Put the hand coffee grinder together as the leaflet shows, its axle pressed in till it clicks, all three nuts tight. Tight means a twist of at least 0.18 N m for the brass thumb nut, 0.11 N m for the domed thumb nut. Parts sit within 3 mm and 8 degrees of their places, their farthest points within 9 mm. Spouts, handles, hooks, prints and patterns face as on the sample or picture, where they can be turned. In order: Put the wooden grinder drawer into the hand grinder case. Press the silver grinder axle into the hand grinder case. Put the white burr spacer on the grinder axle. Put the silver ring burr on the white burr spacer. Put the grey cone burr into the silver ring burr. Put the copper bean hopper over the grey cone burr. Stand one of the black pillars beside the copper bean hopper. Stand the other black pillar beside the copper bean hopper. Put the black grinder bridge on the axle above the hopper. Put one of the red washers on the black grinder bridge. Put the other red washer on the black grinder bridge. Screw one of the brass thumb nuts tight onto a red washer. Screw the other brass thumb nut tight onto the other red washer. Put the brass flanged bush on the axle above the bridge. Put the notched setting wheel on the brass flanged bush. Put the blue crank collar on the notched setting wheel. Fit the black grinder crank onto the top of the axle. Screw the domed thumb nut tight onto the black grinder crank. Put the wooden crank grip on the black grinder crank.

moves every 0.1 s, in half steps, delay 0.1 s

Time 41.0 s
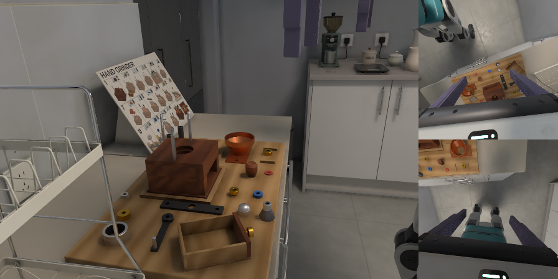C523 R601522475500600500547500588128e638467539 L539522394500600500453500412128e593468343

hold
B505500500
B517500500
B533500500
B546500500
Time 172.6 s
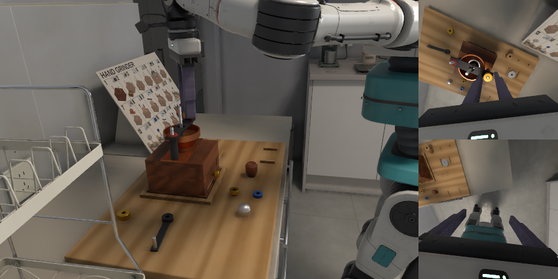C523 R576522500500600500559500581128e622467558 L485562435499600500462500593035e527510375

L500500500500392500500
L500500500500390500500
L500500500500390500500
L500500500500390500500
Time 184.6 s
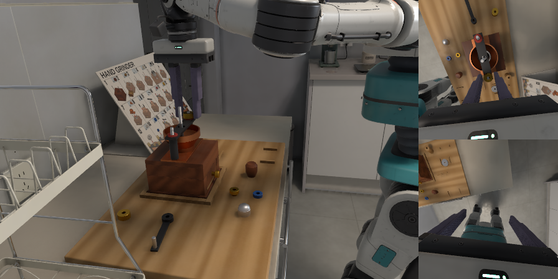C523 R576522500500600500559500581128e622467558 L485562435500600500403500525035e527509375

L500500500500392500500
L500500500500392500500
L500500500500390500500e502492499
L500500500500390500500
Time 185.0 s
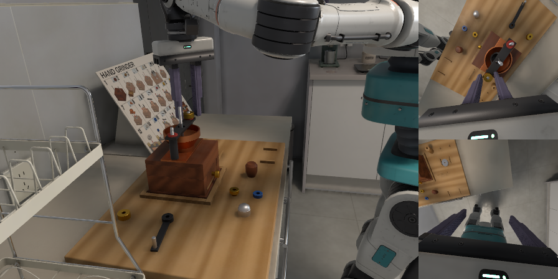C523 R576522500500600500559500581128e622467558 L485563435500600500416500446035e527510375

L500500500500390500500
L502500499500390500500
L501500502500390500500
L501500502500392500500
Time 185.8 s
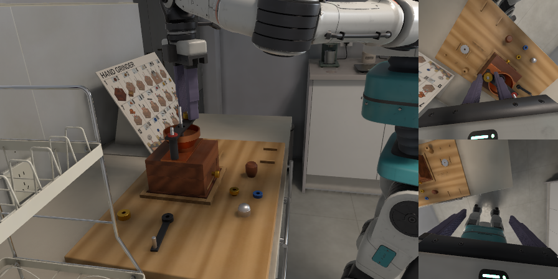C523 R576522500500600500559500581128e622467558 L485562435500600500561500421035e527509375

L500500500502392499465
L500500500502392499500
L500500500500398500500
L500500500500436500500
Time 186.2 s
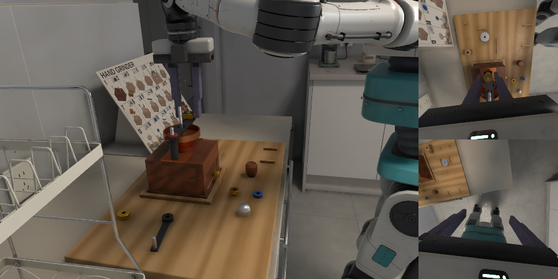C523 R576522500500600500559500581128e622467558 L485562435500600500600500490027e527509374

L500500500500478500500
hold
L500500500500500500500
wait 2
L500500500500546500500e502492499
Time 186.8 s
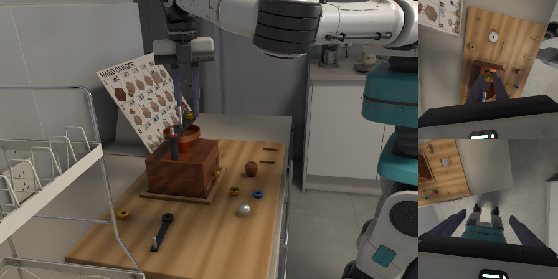C523 R576522500500600500559500581128e622467558 L485562435500600500600500509025e527509374

L500500500500592500500
L500500500500608500500
L500500500500610500500
L500500500500610500500
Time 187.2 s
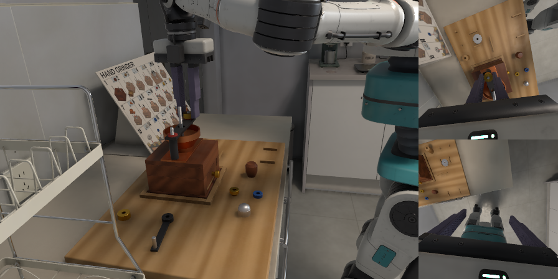C523 R576522500500600500559500581128e622467558 L485562435500600500585500447025e527509374

L500500500500608500500
L500500500500608500500e502494499
L500500500500610500500
L500500500500610500500
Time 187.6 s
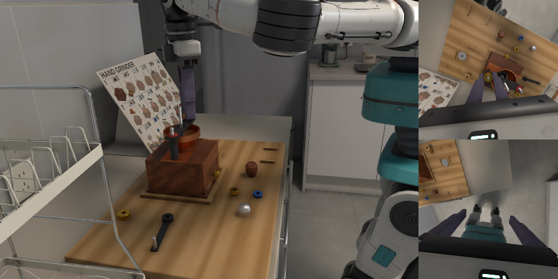C523 R576522500500600500559500581128e622467558 L485563435500600500519500402025e527509375

L500500500500610500500
L500500500500610500500
L500500500500610500500
L500500500500608500500
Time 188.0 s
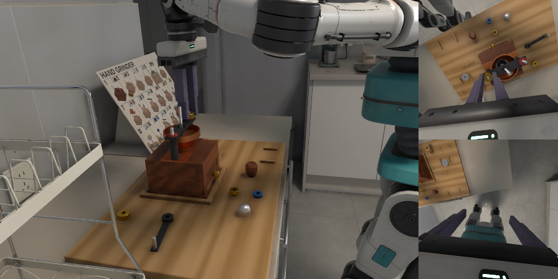C523 R576522500500600500559500581128e622467558 L485563435500600500440500420025e527509375

L500500500500608500500e502494499
L500500500500610500500
L500500500500610500500
L500500500500610500500
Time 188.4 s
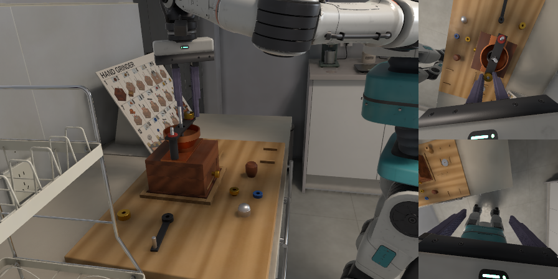C523 R576522500500600500559500581128e622467558 L485563435500600500401500490025e527509375

L500500500500610500500
L500500500500610500500
L500500500500608500500e504494495
L500500500500608500500
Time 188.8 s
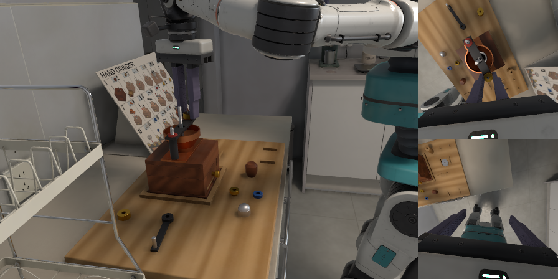C523 R576522500500600500559500581128e622467558 L485563435500600500419500558025e527510375

L500500500500610500500
L500500500500610500500
L500500500500610500510
L500500500500610500509
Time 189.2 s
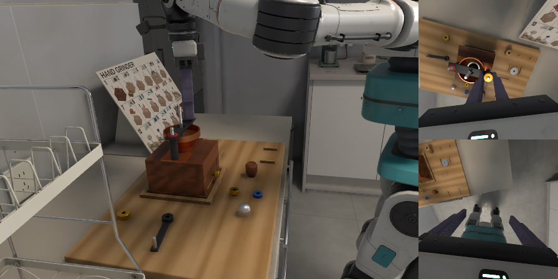C523 R576522500500600500559500581128e622467558 L485563435500600500498500600025e527510375

L500500500500594500500
L500500500500518500500e502492499
L500500500500436500500
L500500500500396500500
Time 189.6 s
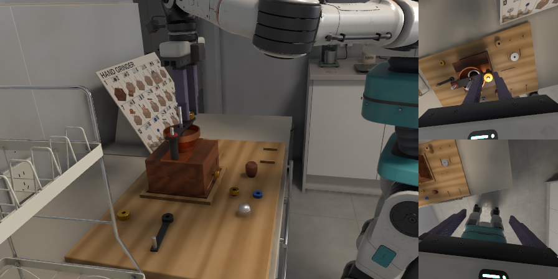C523 R576522500500600500559500581128e622467558 L485563435500600500533500594034e527509374

L500500500500390500500
L500500500500390500500
L500500500500390500500
L500500500500392500500
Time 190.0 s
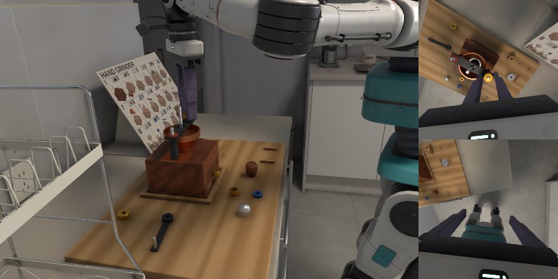C523 R576522500500600500559500581128e622467558 L485563435500600500453500588034e527510375

L500500500500392500500e502492499
L500500500500390500500
L500500500500390500500
L500502500500390500500
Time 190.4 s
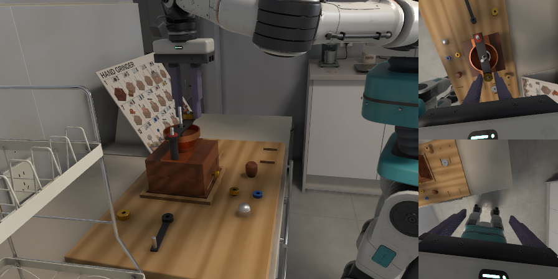C523 R576522500500600500559500581128e622467558 L485563435500600500403500525034e527509375

L500500500500390500500
L500500500500392500500
L500500500500392500500
L500500500500390500500e502492499
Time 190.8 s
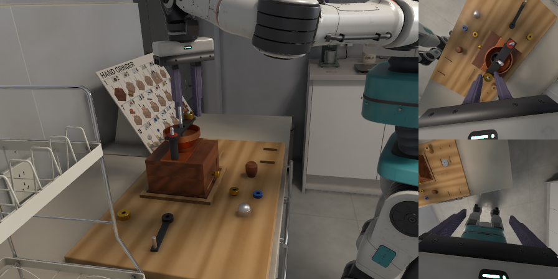C523 R576522500500600500559500581128e622467558 L485563435500600500416500446034e527510375

L500500500500390500500
L500498500500390500500
L502500499500390500500
L500500500500392500500
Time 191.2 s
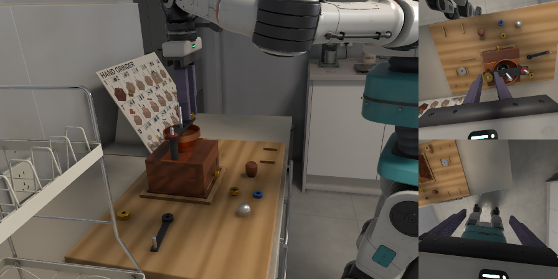C523 R576522500500600500559500581128e622467558 L485563435500600499483499401034e527509375

L500500500502392499500
L500500500502390499500e504494495
L500502500500390500500
L500500500500390500500
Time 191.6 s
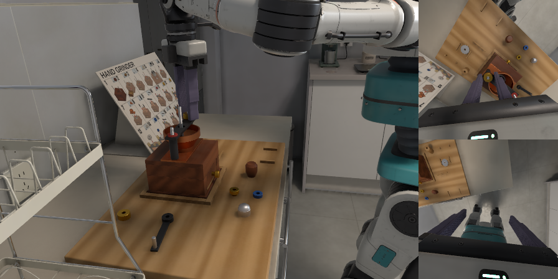C523 R576522500500600500559500581128e622467558 L485563435501600500561500421034e527509375

L500500500500392500466
L500500500500392500500
L500500500500398500500
L500500500500436500500
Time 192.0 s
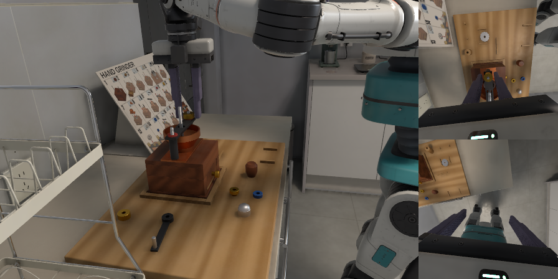C523 R576522500500600500559500581128e622467558 L485563435500600500600500490028e527509374

L500500500500478500500
hold
hold
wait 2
L500500500500546500500
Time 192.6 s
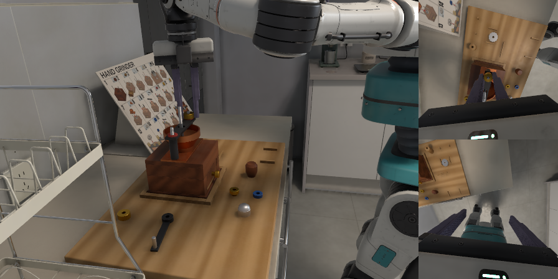C523 R576522500500600500559500581128e622467558 L485563435500600500600500509025e527509374

L500500500500590500500e502494499
L500500500500606500500
L500500500500608500500
L500500500500608500500
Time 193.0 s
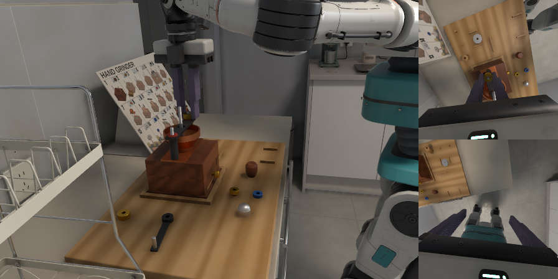C523 R576522500500600500559500581128e622467558 L485563435500600500585500448025e527509374

L500500500500608500500
L500500500500610500500
L500500500500610500500e500498500
L500500500500608500500
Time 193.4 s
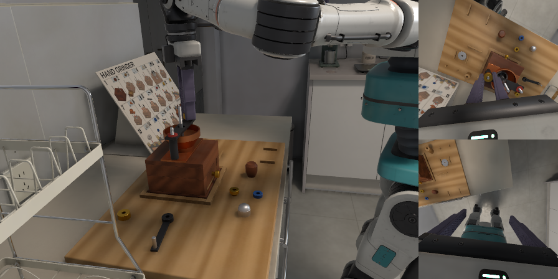C523 R576522500500600500559500581128e622467558 L485563435500600500520500402025e527510375

L500500500500608500500
L500500500500610500500
L500500500500486500500
hold
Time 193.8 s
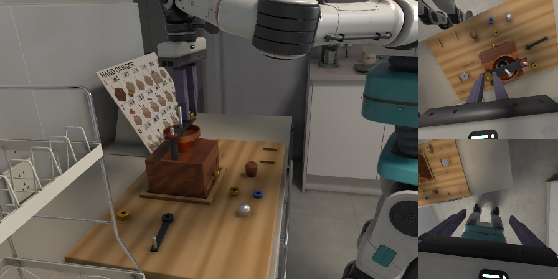C523 R576522500500600500559500581128e622467558 L485563435500600500453500412025e527510375

hold
hold
hold
L500500500500522500500
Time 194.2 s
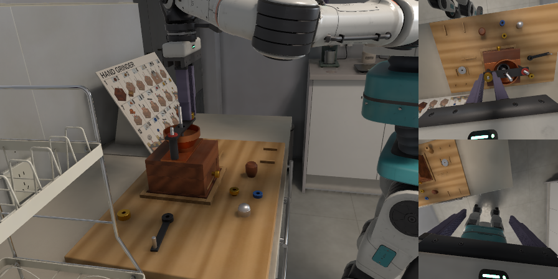C523 R576522500500600500559500581128e622467558 L485563435500600500475500403024e527510375

L500500500500546500500
L500500500500560500500
L500500500500558500500
L502500499500538500500e504494495
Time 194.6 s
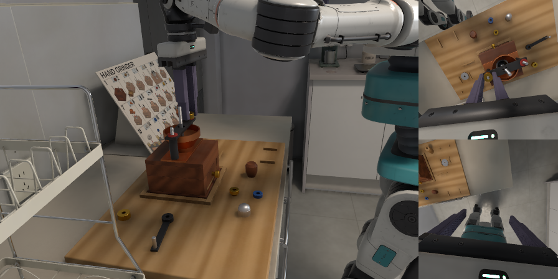C523 R576522500500600500559500581128e622467558 L485563435500600500447500415025e527510375

L502500499500518500500
hold
hold
L500500500500502500510
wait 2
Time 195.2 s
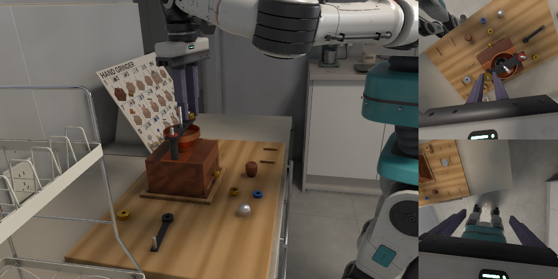C523 R576522500500600500559500581128e622466558 L485563435500600500438500421025e527510375

hold
hold
hold
L500498500
L500488500
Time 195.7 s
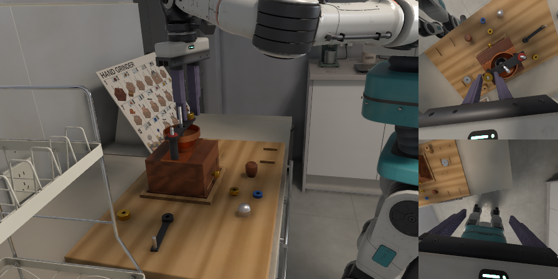C523 R576522500500600500559500581128e622466558 L485563435500600500438500422035e527510375

L500476500500500500507
L494468499
L485468498500496500500
L468480494500488500500
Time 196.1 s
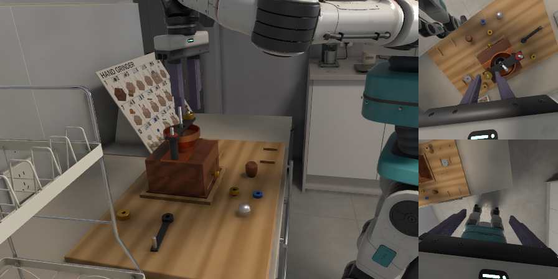C523 R576522500500600500559500581128e622466558 L485559435500600500437500422042e527508375

L453496489500480500500
L437516483500474500500
L427530475500468500500
L428542467498466501500
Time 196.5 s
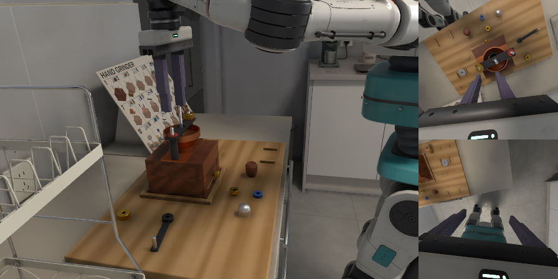C523 R576522500500600500559500581128e622466558 L475557433501600500449501414042e524508380

L433548461499466503500
L441550454499464503500
L448548447499464503500
L459548443499464503500
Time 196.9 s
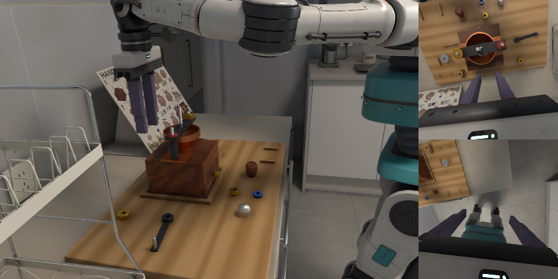C523 R576522500500600500559500581128e622466558 L460567424501600500473500404042e522510384

Re500500500 L468548437500466500500e503508493
L475548430500466500500
L480546427499464503500
L492548423498466501500
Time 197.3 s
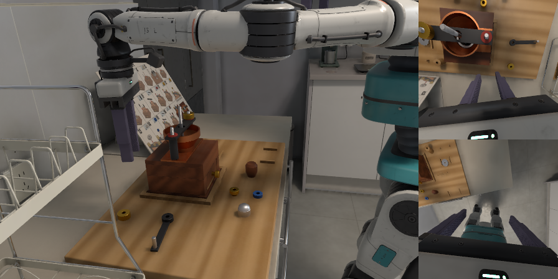C523 R576522500500600500559500581128e622466558 L453578411501600500499500400042e522513384

L498544421500468500500
L500536432501472502500
L501530445498478501500
L502522466498486501500
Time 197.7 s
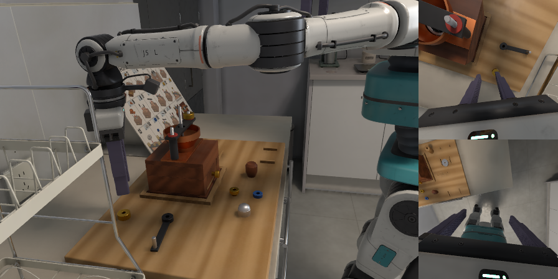C523 R576522500500600500559500581128e622466558 L452587394500600501524500403042e525516378

L500516481500492500500
L500510493
L502508499
hold
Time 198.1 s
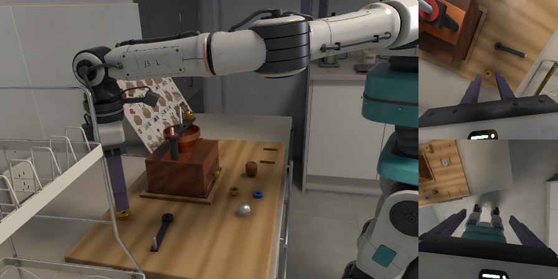C523 R576522500500600500559500581128e622466558 L452591389500600500531500405042e526517377

hold
hold
L498510501500502500500
L498522501
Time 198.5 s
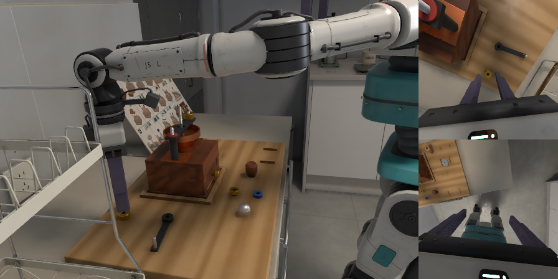C523 R576522500500600500559500581128e622466558 L452592389500600500531500405042e526518377

L498530501
L498532501
L500524500
L500514500
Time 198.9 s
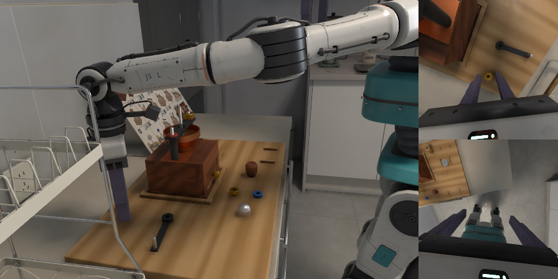C523 R576522500500600500559500581128e622466558 L452598389500600500530500405042e525520379

L500508500
hold
hold
L500498500498502501460
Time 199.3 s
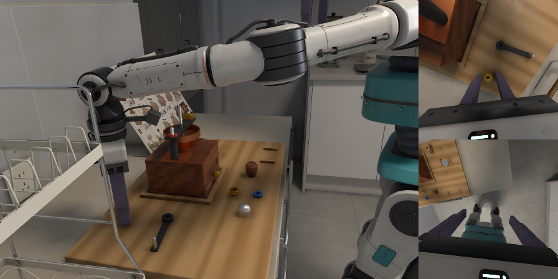C523 R576522500500600500559500581128e622466558 L452600389500600500530500405042e525521379

L500498500498502501460
L500500500500500500460
L500500500500498500462
hold
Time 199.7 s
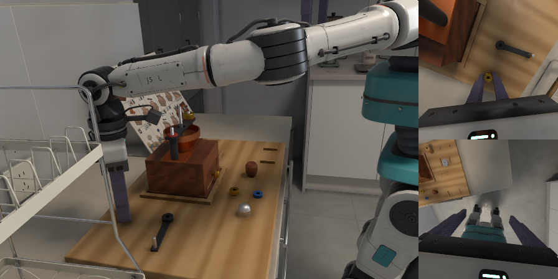C523 R576522500500600500559500581128e622466558 L452599389500600499530500404025e525520379

hold
L500498500
L503490501
L504478502500498500500
L508470505500488500500
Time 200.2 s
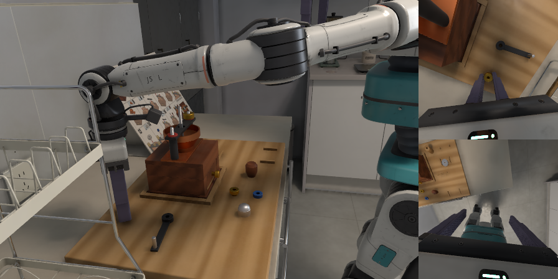C523 R576522500500600500559500581128e622466558 L452599390500600499530499405024e525520378

L511466507500478500500
L515464509502470499500
L521462511502466499500
L522460512500466500500e513478475
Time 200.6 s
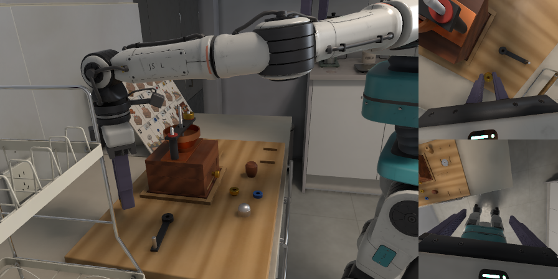C523 R576522500500600500559500581128e622466558 L454591391500600500544500410024e527518374

L522458512500464500500e513480480
L521458515502464499500
L521460515502464499500
L522460512500464500500
